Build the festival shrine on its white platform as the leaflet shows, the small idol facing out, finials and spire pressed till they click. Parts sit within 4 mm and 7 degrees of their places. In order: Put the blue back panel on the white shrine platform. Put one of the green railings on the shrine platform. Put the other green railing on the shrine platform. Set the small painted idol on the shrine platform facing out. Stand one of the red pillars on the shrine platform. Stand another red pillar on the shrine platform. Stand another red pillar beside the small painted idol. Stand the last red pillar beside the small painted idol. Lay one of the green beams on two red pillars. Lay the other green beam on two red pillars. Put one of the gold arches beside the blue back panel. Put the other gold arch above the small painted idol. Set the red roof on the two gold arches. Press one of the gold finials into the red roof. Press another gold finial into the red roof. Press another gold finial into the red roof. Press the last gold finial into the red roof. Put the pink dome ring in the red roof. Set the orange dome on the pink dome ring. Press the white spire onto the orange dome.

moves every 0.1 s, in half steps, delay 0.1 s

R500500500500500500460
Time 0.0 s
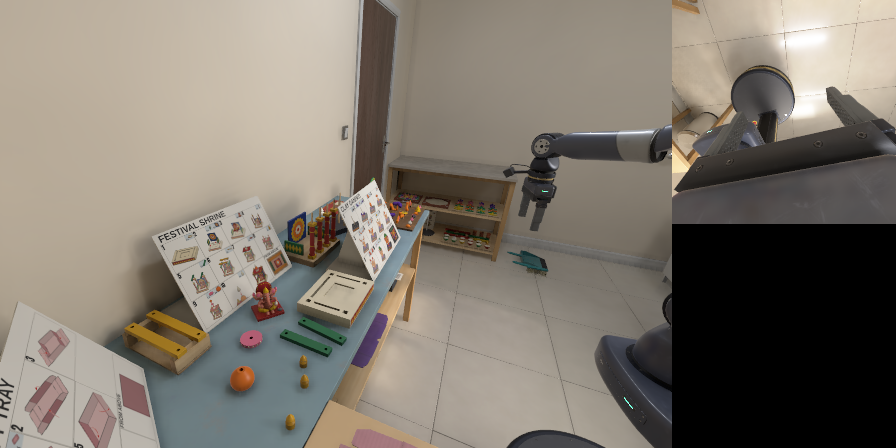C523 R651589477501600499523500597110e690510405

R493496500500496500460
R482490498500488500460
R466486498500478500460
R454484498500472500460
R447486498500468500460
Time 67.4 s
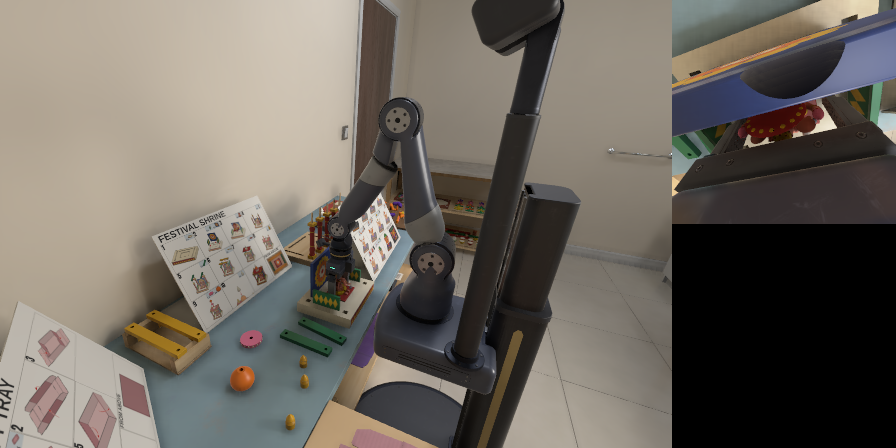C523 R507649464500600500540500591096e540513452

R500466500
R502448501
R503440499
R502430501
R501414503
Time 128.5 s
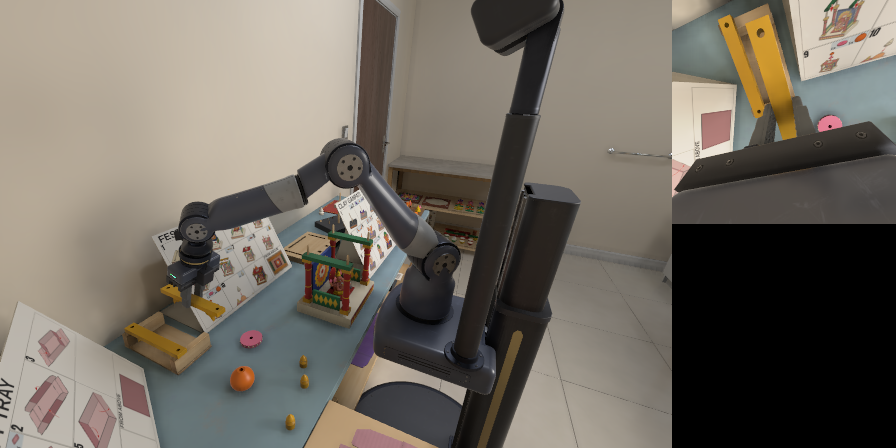C523 R417621411476596512545500589025e506535424

R560444528498532499500
R558448539501536498500
R559448546501536498500
R558448548500536500500
R558450548500536500500
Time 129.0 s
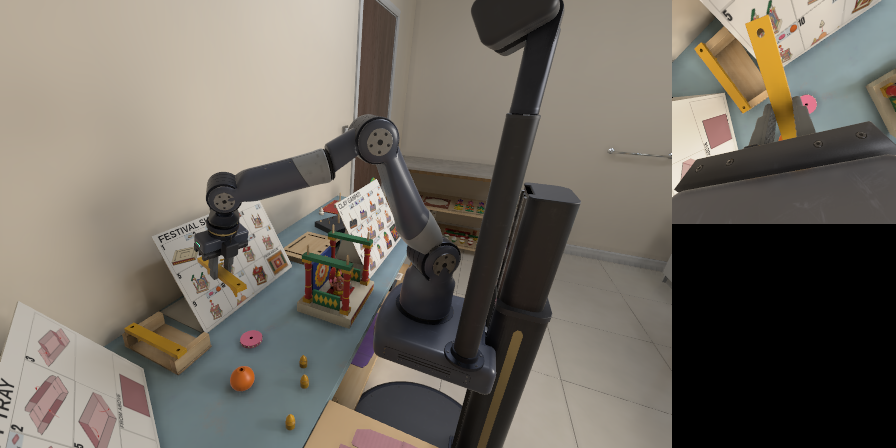C523 R433606420481597518570501572025e521522428

R558452548501536498500
R559452549501536498500
R561456550500536500500
R562462548500534500500
R562468548498534499500
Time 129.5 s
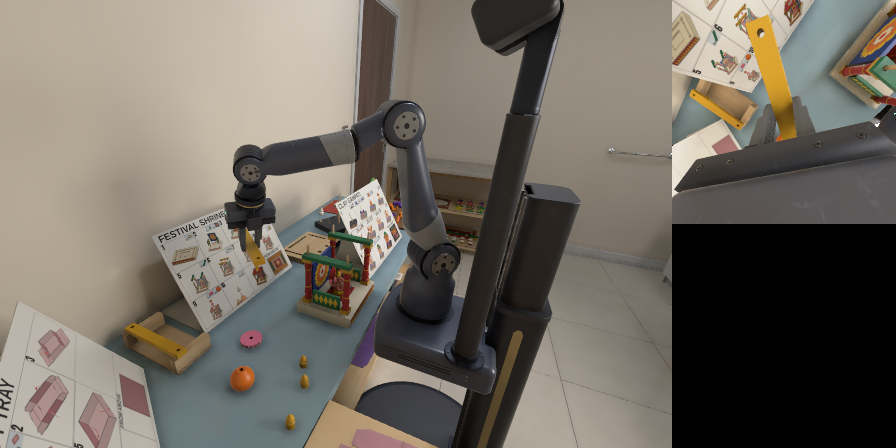C523 R449593433488596523590501544025e535514434

R564474552498536499500
R564480552501536498500
R566484553501536498500
R566492553500536500500
R568498554500536500500
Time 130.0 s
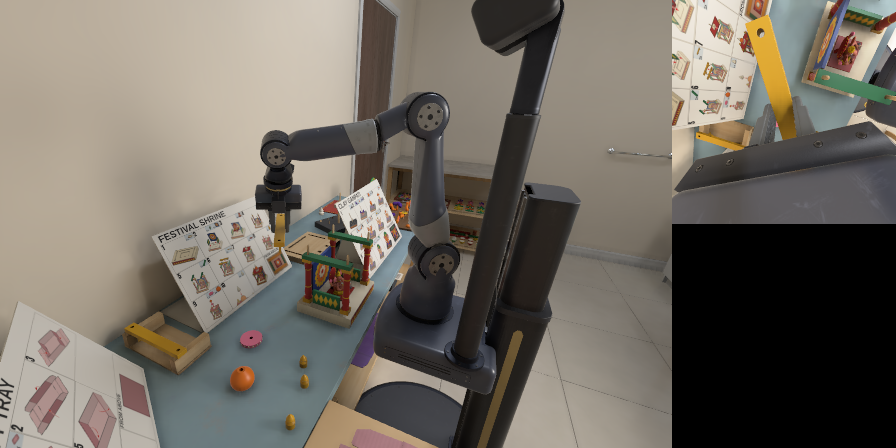C523 R467587447497597525599501511025e549510439

R568502554501534498500
R568506554501534498500
R569508555500536500500
R569510555500536500500
R567512551501534498500
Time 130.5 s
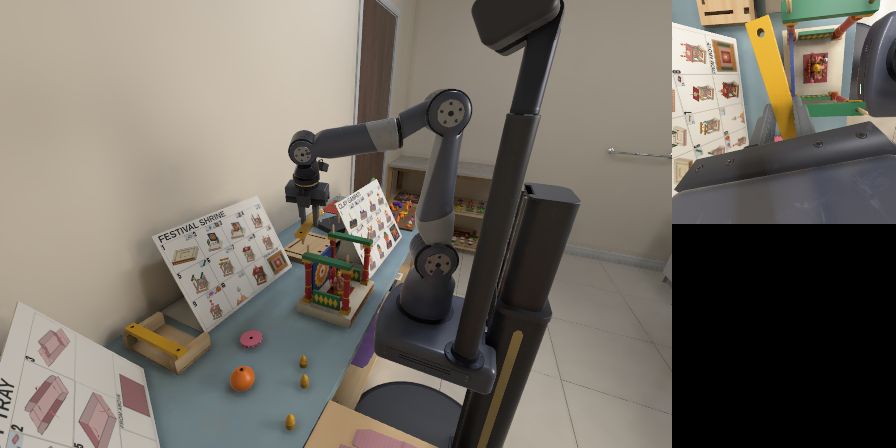C523 R486589462505597525597501477025e562508441

R559516546501532498500
R538530530500520500500
R514542511
R503530502
hold
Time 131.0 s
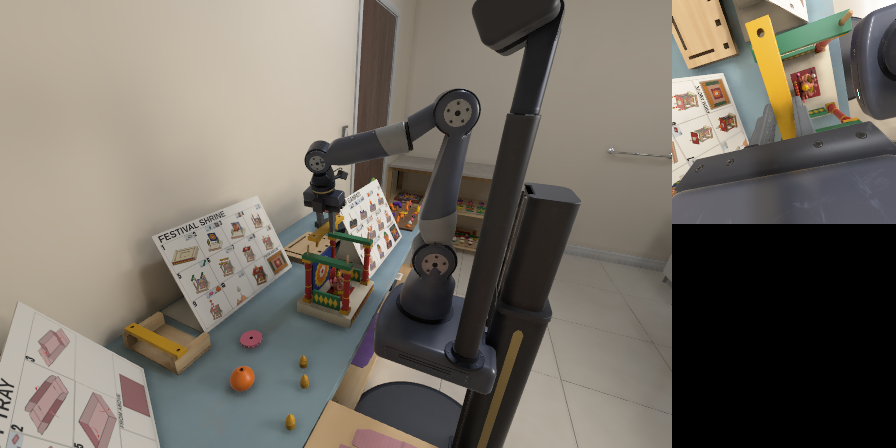C523 R496597469510597524591500459025e567508441

hold
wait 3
R497500501
hold
hold
R502500501
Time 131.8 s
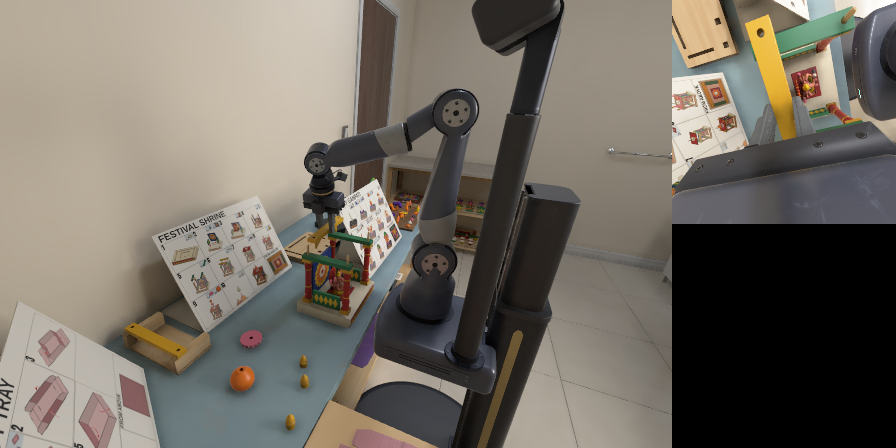C523 R496597469510597524591500459025e567508441

hold
R499500502
R488504504501500498500
R476508509
R479510508501500498500
R490512505
R496514502
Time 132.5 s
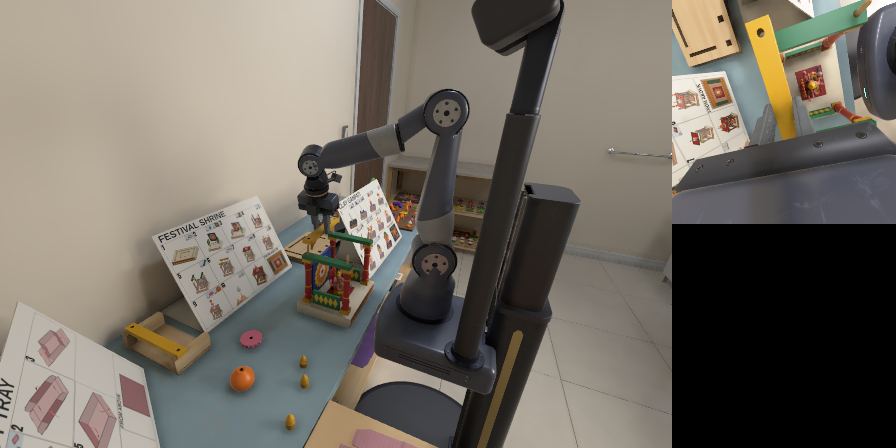C523 R492599471512596524591499459025e561508442

R501518503
R502524501
R502530501
R500530500
R502524501
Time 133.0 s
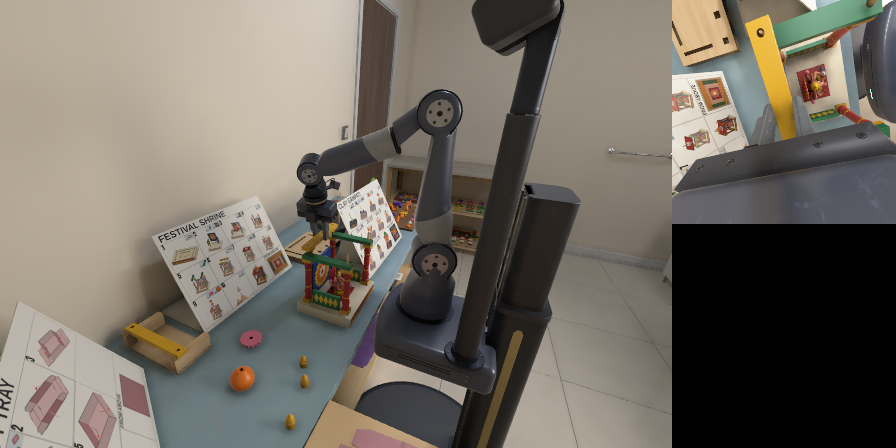C523 R491605471511596524591499459025e558508443

R502512501
hold
hold
R502500501500500500511
hold
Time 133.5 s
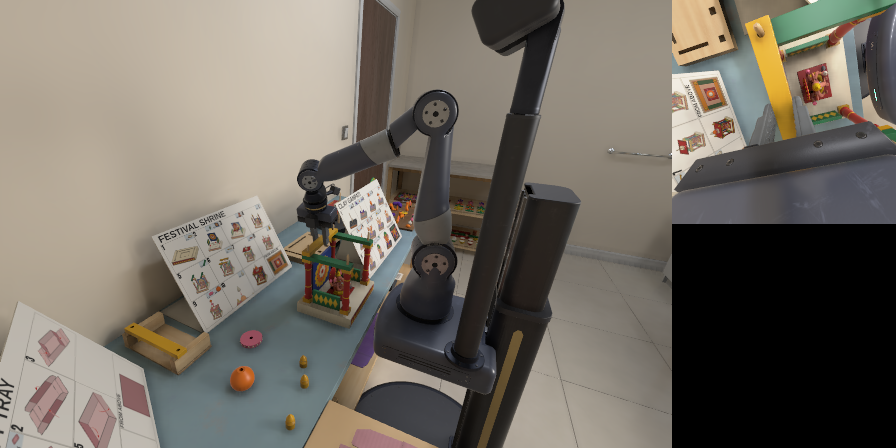C523 R491608471511596524591499459025e557508443

hold
R500500500
R500486500501498498500
R500462500500494500500
R486456489500488500500
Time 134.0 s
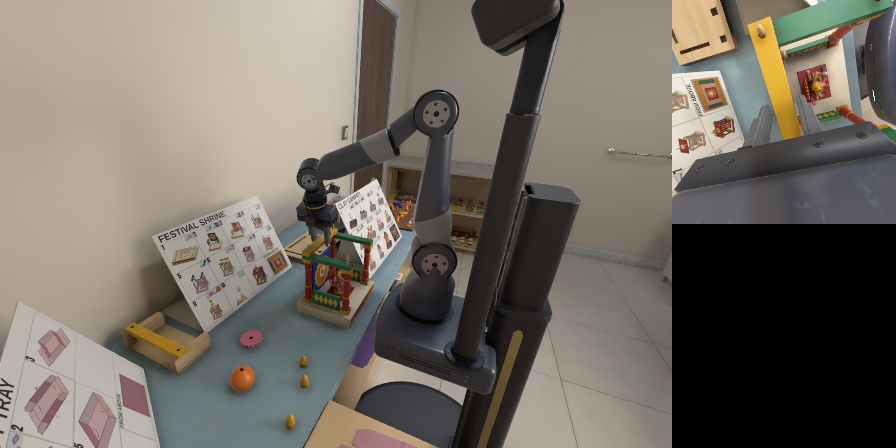C523 R491606471512596525592499460036e557508443

R459468472500476500500
R433486456500468500504
R419498445500466500500
R414504442500464500500
R412506441499464502500
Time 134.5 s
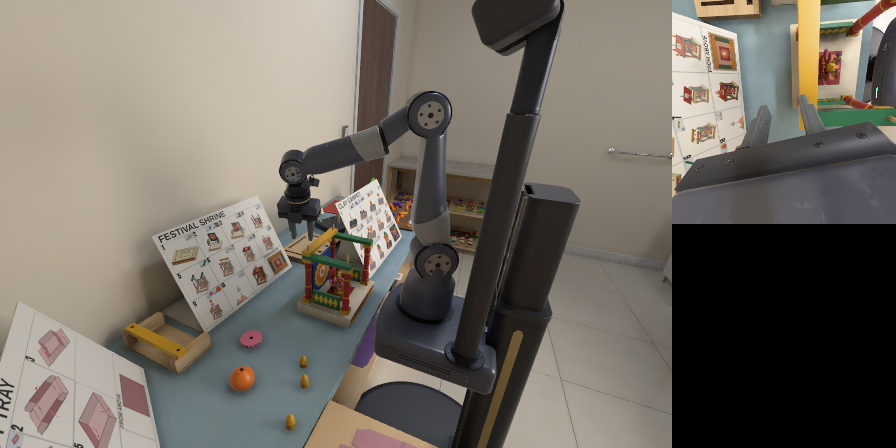C523 R476601460505596527599499485040e552509442

R410508440499464502500
R412510441499466502500
R412514441499464502500
R412516441500464500500
R414520442500464500500
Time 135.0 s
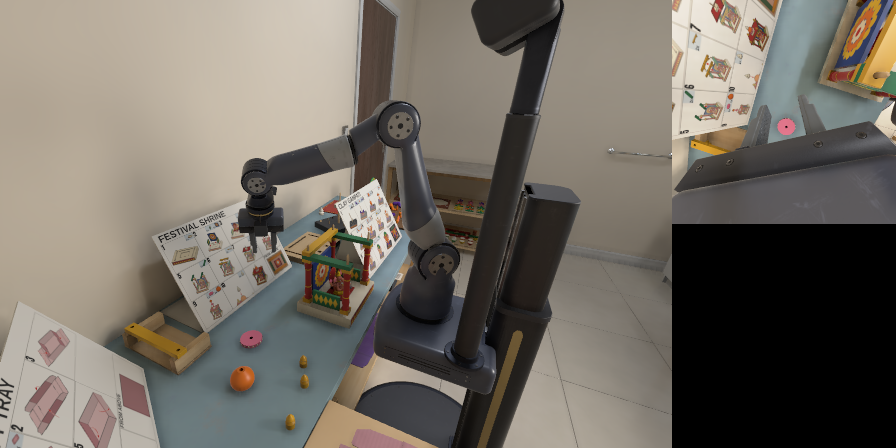C523 R451604444496596527598499519040e534515437

R414526442497464501500
R417528441497464501500
R417532444499464502500
R419536445499464502500
R421540446499464502500
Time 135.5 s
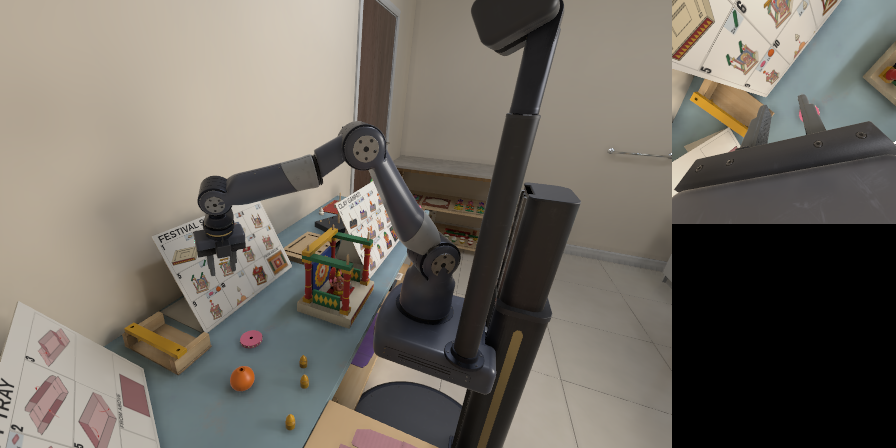C523 R427612427488597523586498551040e515526430

R421542446498464503500
R421542446498466503500
R422542447499466502500
R420544443499464502500
R424548448499464502500
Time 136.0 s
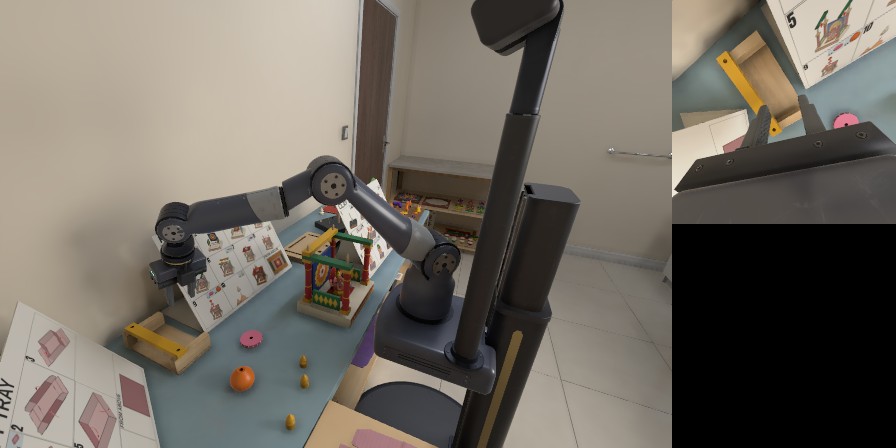C523 R404624412481597517564499577040e498545423

R434552454501464503500
R452554468501472503500
R478554486499484502500
R497540498499492502500
R503518502
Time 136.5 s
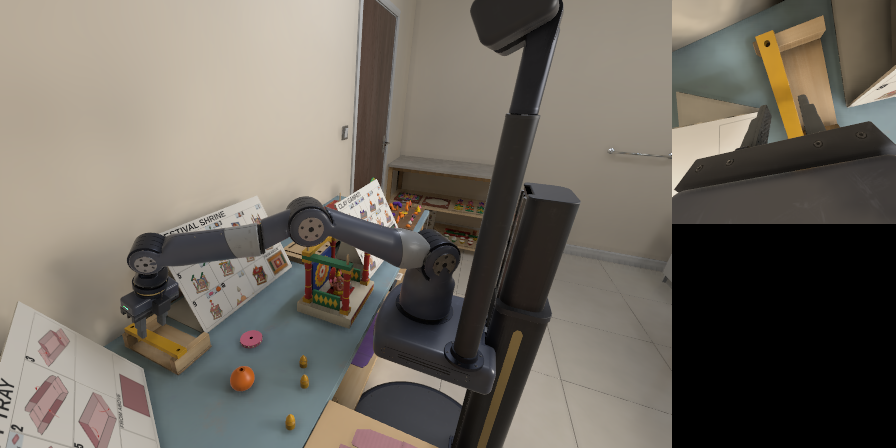C523 R392639403477597512543499590040e486568418

hold
hold
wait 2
R503496502
hold
hold
